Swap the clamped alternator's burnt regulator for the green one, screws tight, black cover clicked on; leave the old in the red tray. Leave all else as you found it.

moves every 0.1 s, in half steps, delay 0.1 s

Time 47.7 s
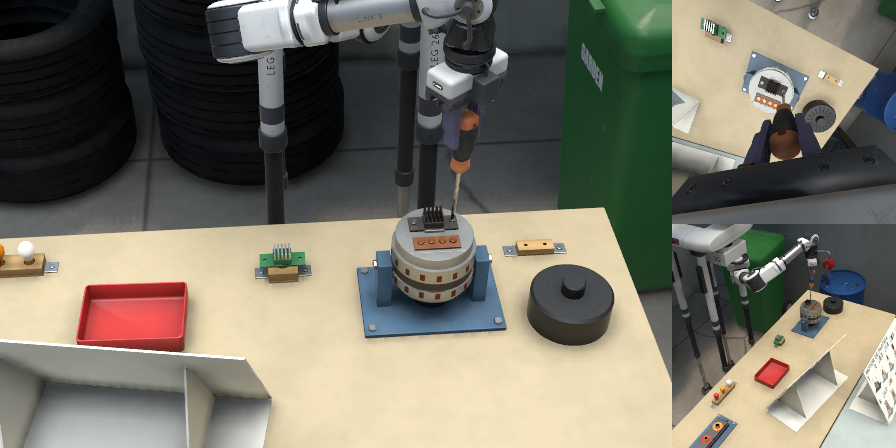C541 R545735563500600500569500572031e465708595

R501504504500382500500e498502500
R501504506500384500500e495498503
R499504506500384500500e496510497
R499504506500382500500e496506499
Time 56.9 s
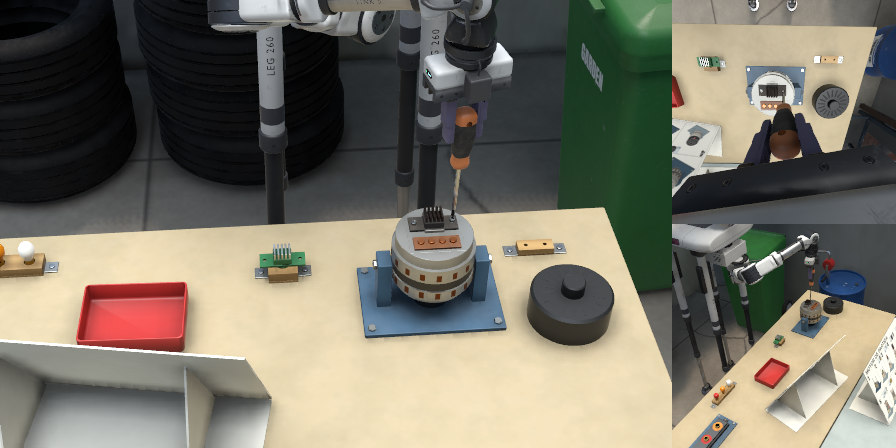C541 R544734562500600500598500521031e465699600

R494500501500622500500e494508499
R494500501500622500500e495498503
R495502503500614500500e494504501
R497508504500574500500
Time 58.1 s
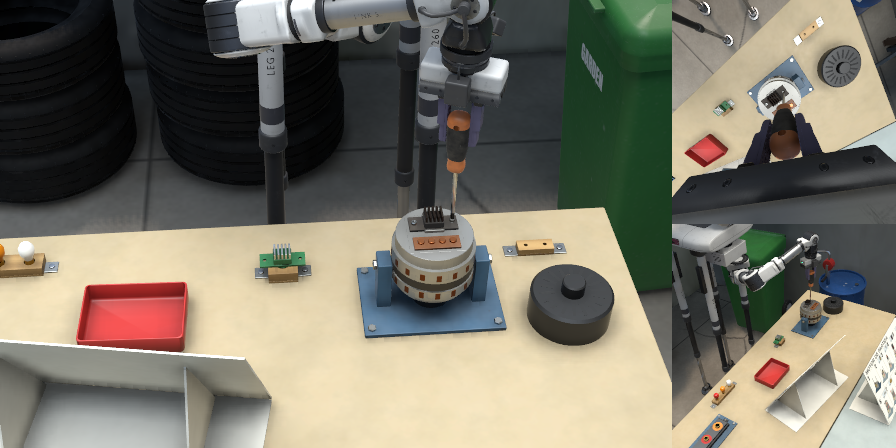C541 R544735562500600500597500477031e465708595

R506504501498380500500e503504496
R506504503500380500500e502500500
R506504503500380500500e500500500
R505504505500380500500e500496502
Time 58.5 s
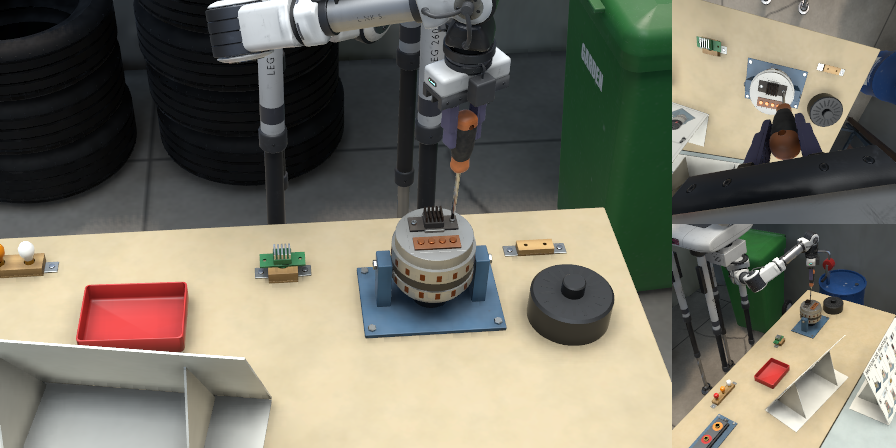C541 R545735562500600500581500559031e465708595

R503502505500380500500e498506498
R501502506498380500500e498504500
R499502506500380500500e498508498
R499502506500382500500e495498503
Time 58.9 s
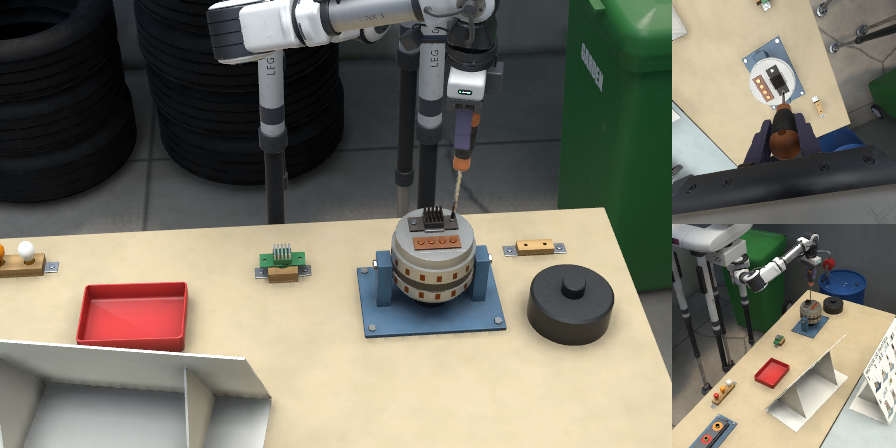C541 R545735563500600500508500600031e466709594

R497502506500382500500e496502501
R497502506498382500500e493500503
R495502503498382500500e495500503
R496502501500382502500e495500503
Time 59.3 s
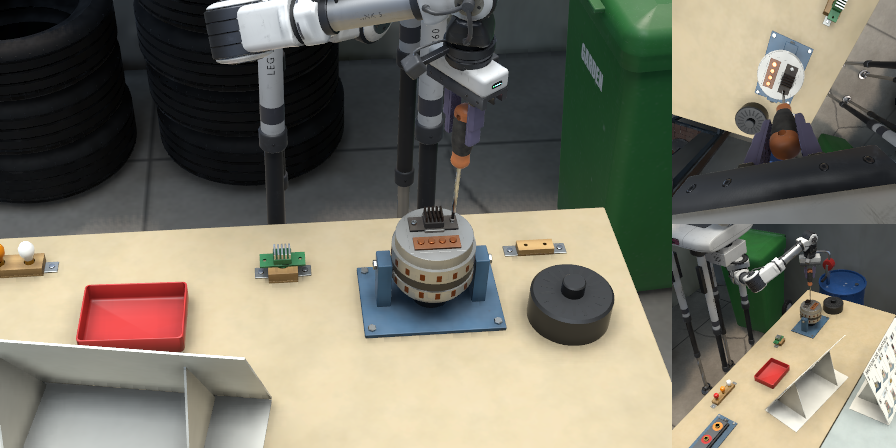C541 R545735565500600500430500571031e465709595

R494502501500382502500e495496505
R494502499500380500500e493498505
R494502499500380500500e493504503
R494502497500382500500e495500503
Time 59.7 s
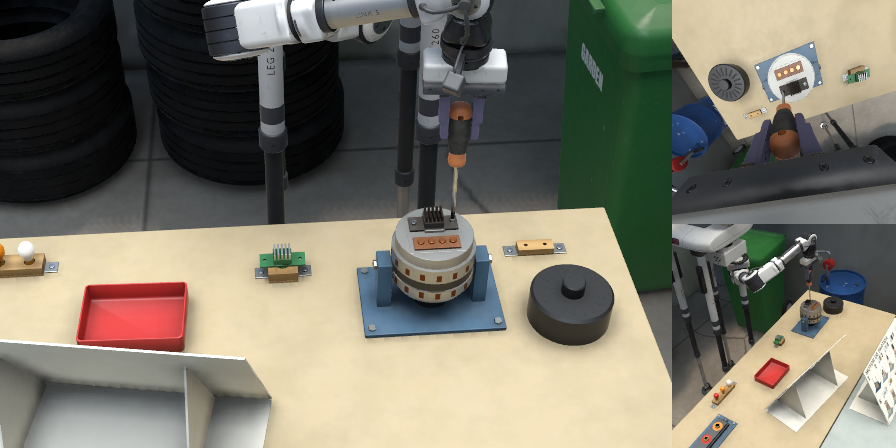C541 R544735565500600500400500493031e464708596

R494502497498390500500e498504500
R496502497500430500500
R498502498500472500500
hold
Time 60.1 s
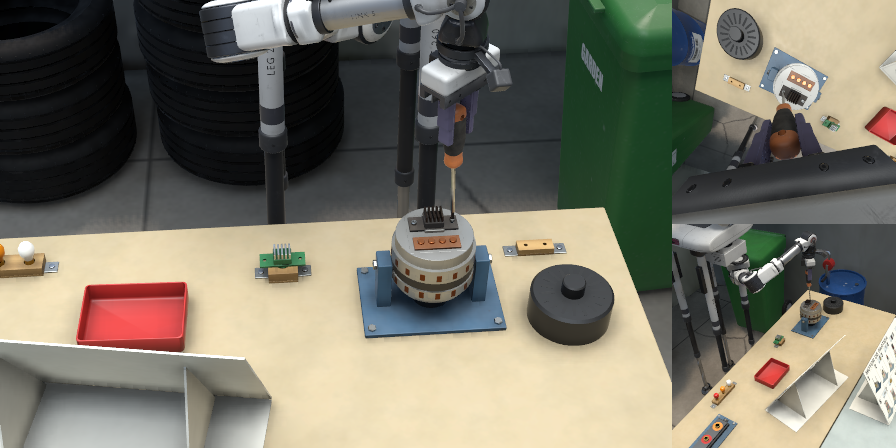C541 R543735565500600500430500429031e463710596

R500502500
hold
R500494500
R500486500
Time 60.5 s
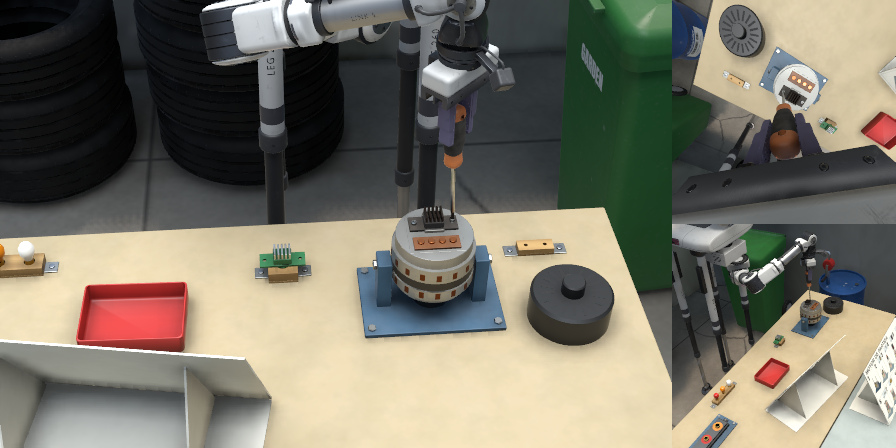C541 R543735564500600500432500427031e463710595

R500476500
R500472500500504500500
R500474500500520500500e504474511
R500478500500540500500e501466516
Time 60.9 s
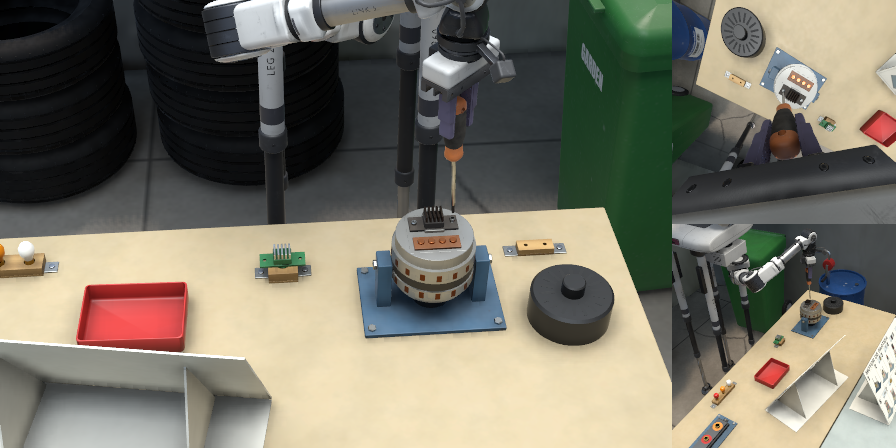C541 R543731564500600500431500428031e464708595

R498482502500568500500e499460522
R498484500500590500500e498456528
R496488499500602500500e499452532
R496490499500604500500e499474518
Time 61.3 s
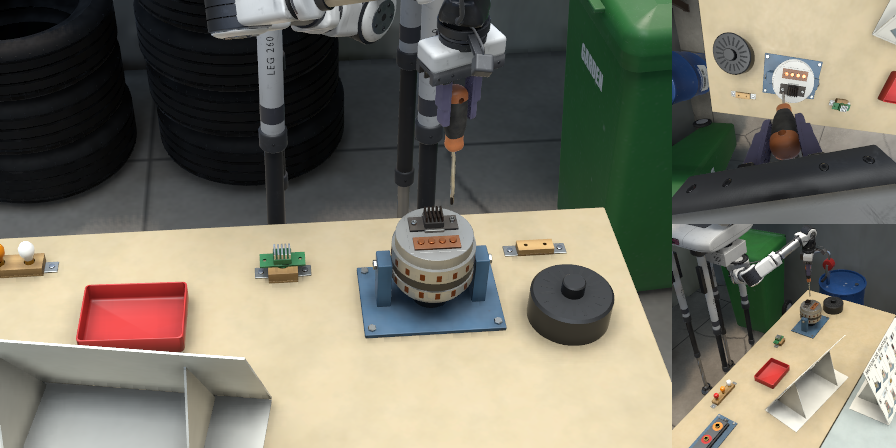C541 R542727564500600500406500466031e464700600

R492492499500606500500e496488510
R490494498500606500500e495498505
R488496498500606500500e493500505
R486498500500606498500e491498509
